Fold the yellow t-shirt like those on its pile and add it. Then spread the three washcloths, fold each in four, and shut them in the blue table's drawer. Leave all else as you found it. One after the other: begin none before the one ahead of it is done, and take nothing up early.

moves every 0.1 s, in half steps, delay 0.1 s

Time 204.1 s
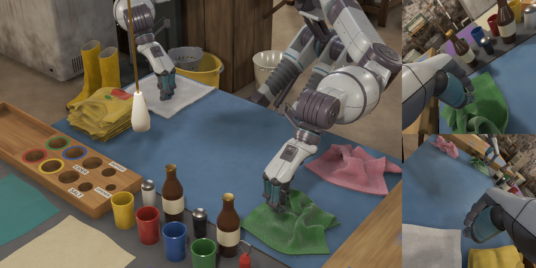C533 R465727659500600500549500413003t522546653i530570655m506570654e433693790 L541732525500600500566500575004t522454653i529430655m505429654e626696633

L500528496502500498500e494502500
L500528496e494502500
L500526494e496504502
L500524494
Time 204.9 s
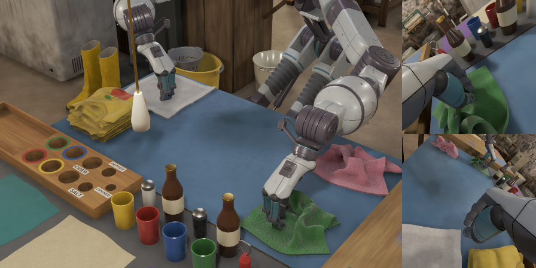C533 R465727659500600501549500413003t522546653i530570655m506570654e433693790 L541741523501600501566499576004t522454653i529430655m505429654e624698633

hold
L500502500
L500504500
L500504500
L500504500
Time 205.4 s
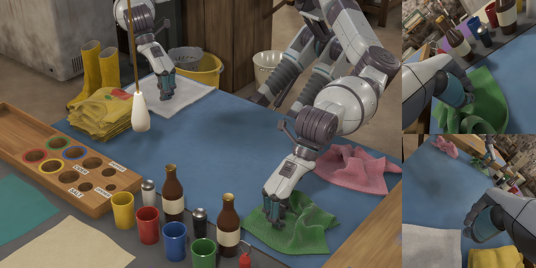C533 R465727659500600500549500413003t522546653i530570655m506570654e433693790 L541741523501600501566499576004t522454653i529430655m505429654e624698633

L500506500
L500506500
L500504500
L500504500
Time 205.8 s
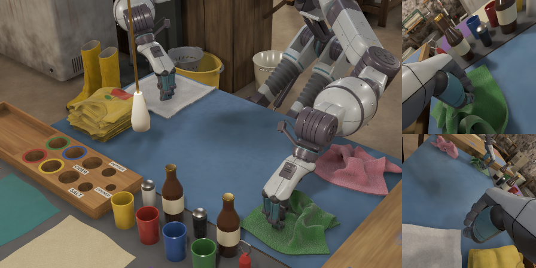C533 R465727659500600500549500413003t522546653i530570655m506570654e433693790 L541742523501600501566499576004t522454653i529430655m505429654e624699633

L500504500i501500500
L500504500
Lt500501500m500501500
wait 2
L496504506
L492504516500502500500m501500501
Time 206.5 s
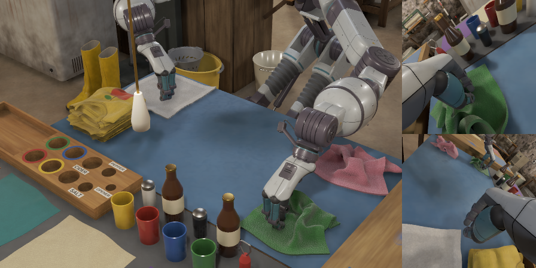C533 R465727660500600500549500413003t522546653i530570655m506570654e433693790 L541743523500600500565499576004t521454653i530430654m505430654e624699634

L485504526
L479504538500502500500t500500501
L475506547500504500500i499500500
L473506551m500499500
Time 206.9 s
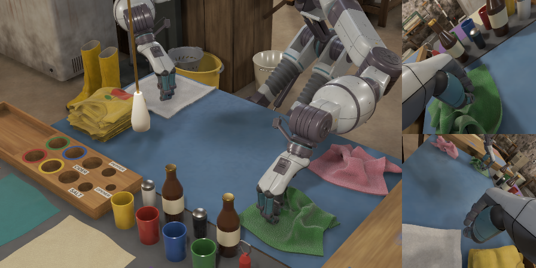C533 R465727660500600500549500413003t522546653i530570655m506570654e433693790 L538743529500600500567500575004t521454653i530430654m506431655e627700634

L471506553502504500500
L471506555
L471506557502504500500m499498501
L473506557502504500500i501499501
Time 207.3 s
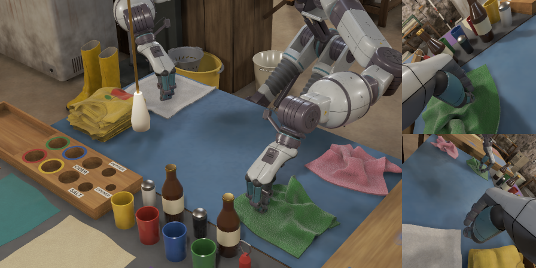C533 R465727660500600500549500413003t522546653i530570655m506570654e433693790 L532743541501600500568500573003t521454654i529430654m506430654e633700635

L473506557502504500500t501501500
L473506557502504500500m500499500
L473506557502504500500t501501499
L475506555502504500500i500499500
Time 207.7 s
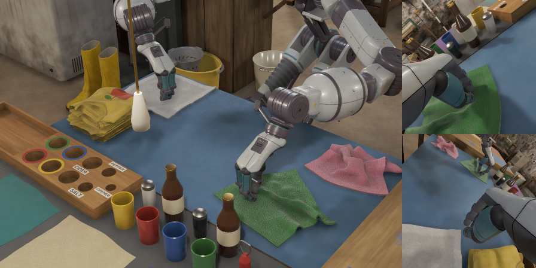C533 R465727660500600500549500413003t522546653i530570655m506570654e433693790 L526742552501600499570500571004t521454654i530430655m506429655e636701636

L475506557502504500500
L477506557502504500500t501501500
L477506557
L477506557502502500500i500499500m500500501
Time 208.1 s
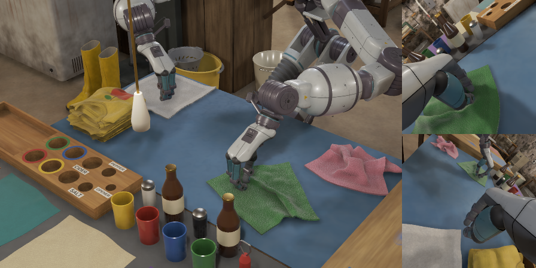C533 R465727660500600500549500413003t522546653i530570655m506570654e433693790 L520742566500600499572500569005t521455653i530430655m506429654e639702637

L477506557502504500500t500499500i500502499m500501500
L479506558t501495499i500505499m500502499
L479504560t501493498i500506498m500502499
L479504560502502500500
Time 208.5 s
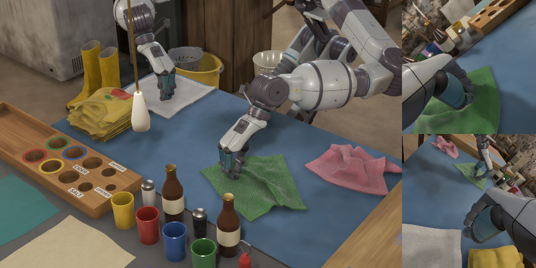C533 R465727660500600501549500413003t522546653i530570655m506570654e433693790 L515743578500600500573500568000t522451652i530434654m506431654e640702638

L481504560502504500500t500497499i500502499
L481504560t500499500i500501500
L481504560502502500500i500501500
L481504560502504500500
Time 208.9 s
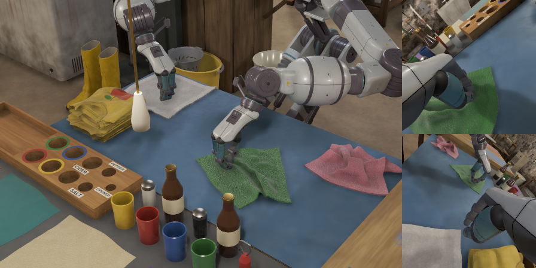C533 R465727660500600500549500413003t522546653i530570655m506570654e433693790 L511743590500600500574500567000t521450652i530434653m506432653e640703638

L483504560t501500500
L483504560t500501500i500499500
L483504560500502498500t500502501m500499501
L483506562500504498500t500502501i500499501
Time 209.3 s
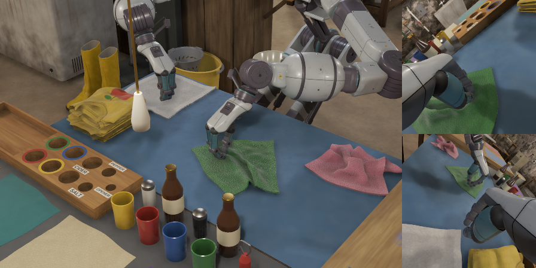C533 R465727660500600501549500413003t522546653i530570655m506570654e433693790 L507743602500600500576500565000t521451652i530434653m506432654e639705638

L485506562
L485504562502502500500
L487506560502502500500
L487506556502504500500
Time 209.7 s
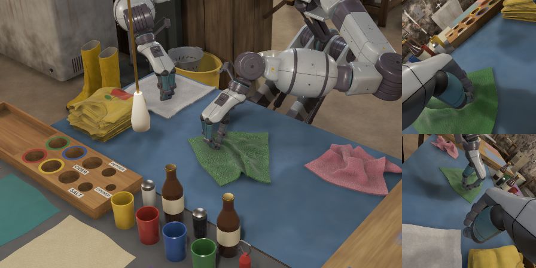C533 R465727660500600501549500413003t522546653i530570655m506570654e433693790 L503743615500600500577500564000t521452653i530434654m506431654e637707638

L489506548
L491506538
L493506526
L498506512t501501500
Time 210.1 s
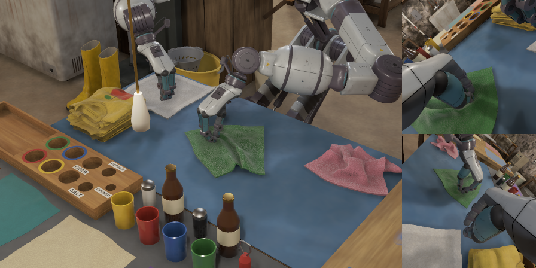C533 R465727660500600500549500413003t522546653i530570655m506570654e433693790 L502743623500600500577500563000t521452653i530434654m506431654e636709638

hold
hold
R512500498500502500500 L500494500500502500500
R524500497500504500500 L500482500
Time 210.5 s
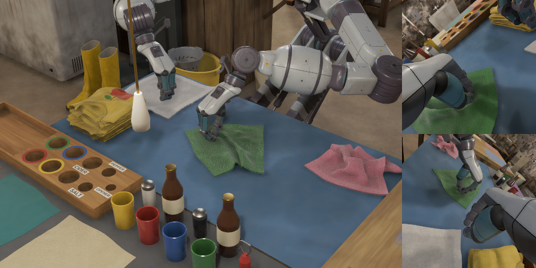C533 R466727659500600500548500412003t522546653i530570655m506570654e433693790 L501742623500600500578500563000t521453652i530434654m506431654e636709638

R538500493500506500500 L500470496500504500500i500499500
R550500491500508500500 L500466494502506500500t500501501i500496500m500499500
R556500489500510500500e504492486 L500470490502508500500
R558500485498510500500e504490484 L500476486500512500500
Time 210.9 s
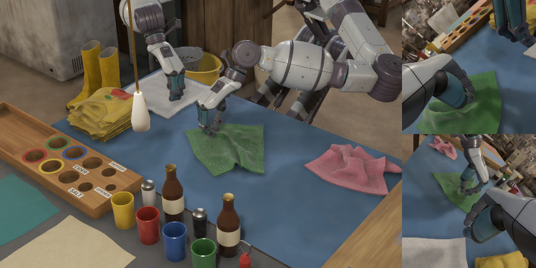C533 R476727658500600501543501410003t522546653i530570655m506570654e434692788 L502736622500600501580499559003t521454653i530431654m506430654e635707638

R560500483498510500500 L500478480500514500500
R560502481500510500500 L501480476500516500500
R560500479500508500500 L503482468500518500500
R558500479500508500500 L503484464500520500500
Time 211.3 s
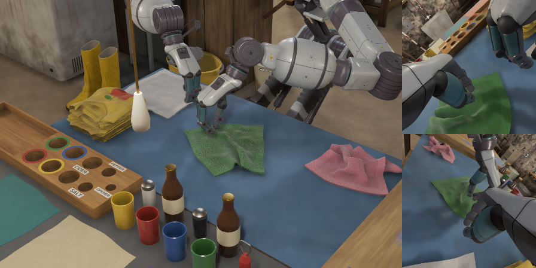C533 R489727654500600500536500407003t522546653i530570655m506570654e436691782 L502732617501600500587499549004t521454653i530430654m506430654e636705637

R560502479500510500500 L503486460500518500500
R559504477500510500500e517492466 L503488458500518500500
R559504477500510500500 L503490458500518500500
R559502477500510500500 L503492456500518500500
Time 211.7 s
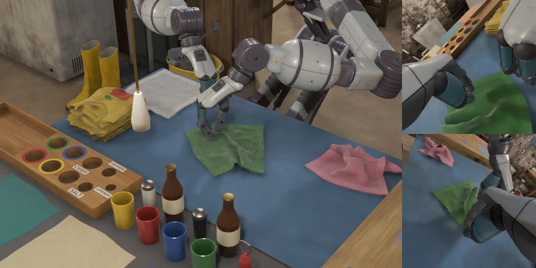C533 R501728650500600501529501404003t522546653i530570655m506570654e440690774 L503729608501600500593499537004t521454653i530430654m506430654e635703637

R559502477498508500500 L503494456500518500500
R559502475498508500500 L503496458500518502500
R559504475500510500500 L503500458500518502500
R561506473500510500500e529494457 L503504458500518500500e486496496
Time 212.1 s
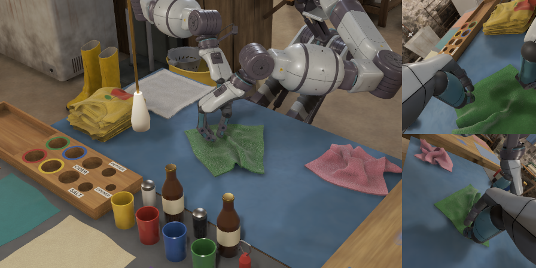C533 R513728645500600500523500403003t522546653i530570655m506570654e444690768 L503728600500600500597500525004t521454653i530430654m506430654e634703636

R563508471500510500500e531496457 L503506454500518500500
R563512469500510500500e535500455 L505510452500516500500
R563516469500510500500e537502455 L505514452500516500500
R561518471498510500500e537502457 L503520456500516500500
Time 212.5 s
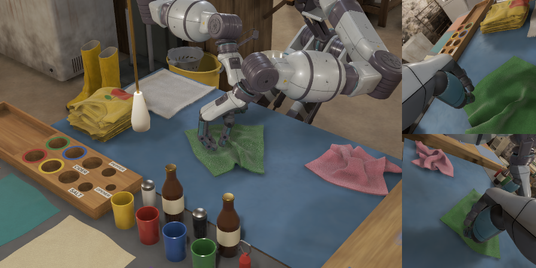C533 R526730639500600501516501401003t522546653i530570655m506570654e451689758 L505730590500600500599500512004t521454653i530430654m506430654e630703636

R553520475498510500500e531486463 L501522462500518500500
R542526479498510500500e525472469 L501524470500516500500
R530530485498508500500e521486476 L500528480500512500500
R520536490500504500500e514512488 L500532488
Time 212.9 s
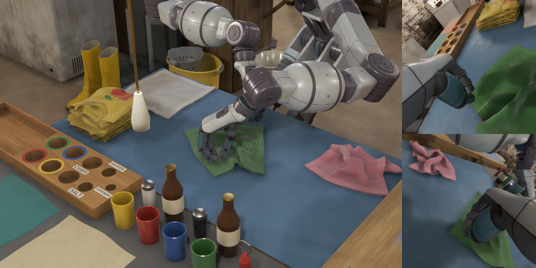C533 R537736634500600500508500400003t522546653i530570655m506570654e459686748 L505736582500600501600500499004t521454653i530430654m506430654e624706635

R512536496e510518492 L500532494
R506532498 L498530498
R500520500 L500518500
L500504500
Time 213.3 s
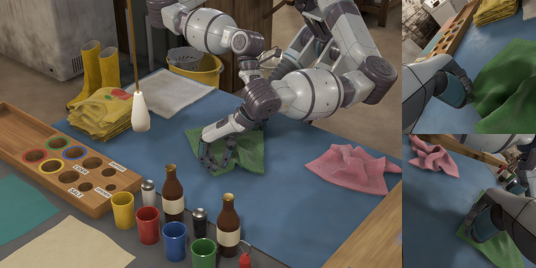C533 R539743633500600500507500400003t522546653i530570655m506570654e461689748 L505741581500600501600500498004t521454653i530430654m506430654e624708636

hold
hold
hold
R500502498 L500504500
R500504500 L500506500
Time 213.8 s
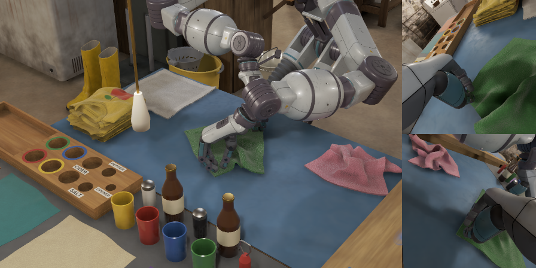C533 R539743634500600500507500400003t522546653i530570655m506570654e461689748 L505741581500600501600500499004t521454653i530430654m506430654e624708636

R500506500 L500506500
R500506500 L500506500
R500506500 L500506500
R500506500 L500506500
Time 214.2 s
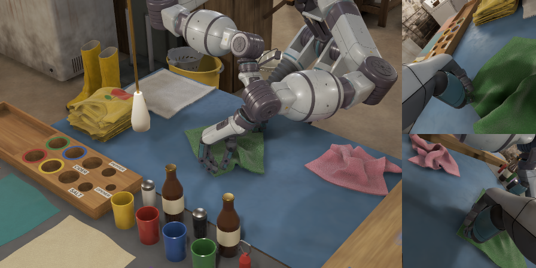C533 R539744634500600500507500400003t522546653i530570655m506570654e461690748 L505742581500600501600500499004t521454653i530430654m506430654e624708636

R500508500 L500506500
hold
Rt500499500
Rt500499500i500500499m499500500
Rt500499501 L500506500
Li500500501
Lt500501500m500499501
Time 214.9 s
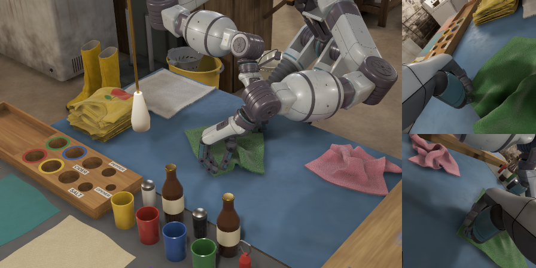C533 R539744634500600500507500400003t521546653i530570654m505570654e461691748 L505743581500600500600500499004t521454653i530430654m506430654e624708636

Rt501503499i500497500m501499500 Lt500501499
R498506506500498500500t501505498m501498499 L498508498
R494506514500496500500t501503499m500498500 L496508498500496498500
R492506520500494500500t500501500i500499500m500499500 L494508498500492498500i500499500
